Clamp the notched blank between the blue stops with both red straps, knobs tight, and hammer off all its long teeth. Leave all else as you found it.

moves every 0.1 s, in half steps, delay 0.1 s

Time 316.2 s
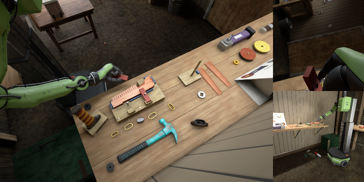C565 R481676351572569492537472589011t515528624i515564625m507545563r490543556e381618300

R550496421479556511500
R538496418479556511500
R526496419481554511500
R514494422482552510500
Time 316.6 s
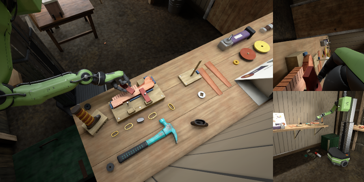C565 R488676333556570456570489571011t515529624i515564625m507545563r490543556e384621302

R504494430485546511500
R498494442489540509500
R498494461492528506500
R499496483
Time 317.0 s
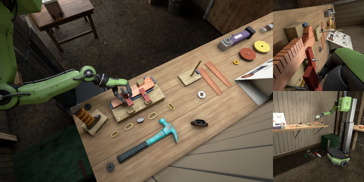C565 R488675321538569439586498551011t515529624i515564625m507545563r490543556e386624303

Rt499515496
hold
hold
R500508500502502499500
